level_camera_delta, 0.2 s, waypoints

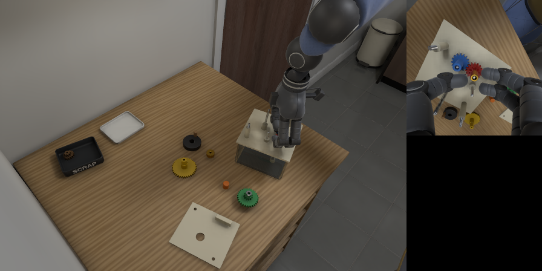R 229 623 569, 0 100 0, 8 0 -100, 21, tips 0 -23 159, 15 21 161, -15 21 160. Base. Camera 754, 2 74 67, 100 -3 0

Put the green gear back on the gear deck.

R500490500500500500501t500500500i500501500m500499500 B500500500
